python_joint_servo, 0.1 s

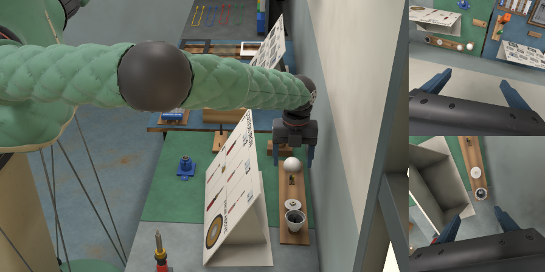R joints 107 30 -125 97 -77 62 -29, 812 -117 262, 0 0 -100, 100 -3 0, 76. L joints 123 50 -107 89 110 -98 37, 822 363 638, 0 0 -100, 0 100 0, 110. Torso joints 808. Camera 718 -1155 1037, -11 82 -56, 99 10 -4
right.servo_j([1.868, 0.522, -2.182, 1.691, -1.352, 1.090, -0.505])
right.gripper.move(0.076)
left.servo_j([2.138, 0.868, -1.875, 1.552, 1.921, -1.710, 0.654])
left.gripper.move(0.110)
torso.move(0.808)

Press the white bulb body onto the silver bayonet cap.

right.servo_j([1.803, 0.498, -2.203, 1.643, -1.385, 1.041, -0.504])
left.servo_j([2.138, 0.868, -1.875, 1.553, 1.921, -1.709, 0.655])
